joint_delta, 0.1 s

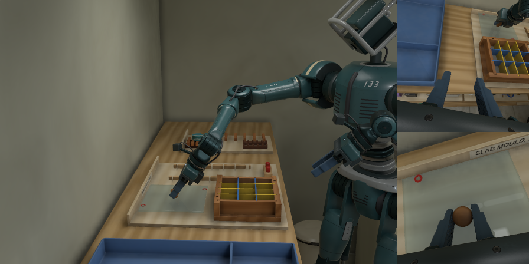R joints 83 28 -105 63 -126 67 91, 664 -284 56, 44 -38 -81, -65 -76 0, 29. L joints 43 59 -31 119 -101 65 -2, 490 185 239, 50 -57 -65, -75 -66 0, 40. Torso joints 491. Base. Camera 1451 1065 702, -53 -80 -27, -83 55 -2

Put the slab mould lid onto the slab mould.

R548521495564521545511471 L499501500500500499500500 B500500500
